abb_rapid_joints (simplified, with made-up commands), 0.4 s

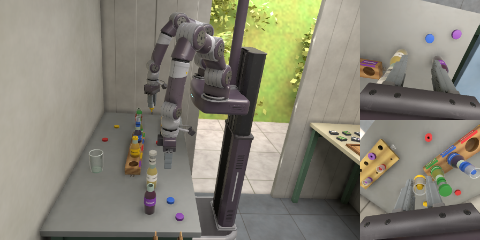R joints -19 11 51 97 -2 22 50, 359 -88 223, -1 -2 -100, 48 88 -2, 25. L joints 50 38 22 109 2 11 -52, 277 446 176, 0 -1 -100, 0 100 -1, 50. Torso joints 825. Base. Camera 334 1348 744, -9 -92 -39, -99 7 8
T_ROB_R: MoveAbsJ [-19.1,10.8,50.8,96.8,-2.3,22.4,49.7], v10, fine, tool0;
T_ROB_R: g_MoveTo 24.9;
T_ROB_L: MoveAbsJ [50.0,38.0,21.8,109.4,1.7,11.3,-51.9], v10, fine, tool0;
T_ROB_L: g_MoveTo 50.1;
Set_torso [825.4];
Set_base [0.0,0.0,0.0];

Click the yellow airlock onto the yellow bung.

T_ROB_R: MoveAbsJ [-31.5,18.2,42.8,85.7,-0.8,33.8,50.4], v300, fine, tool0;
T_ROB_R: g_MoveTo 0.0;
T_ROB_L: MoveAbsJ [54.6,54.9,24.6,96.4,0.1,4.3,-55.0], v300, fine, tool0;
Set_base [0.1,0.0,0.0];
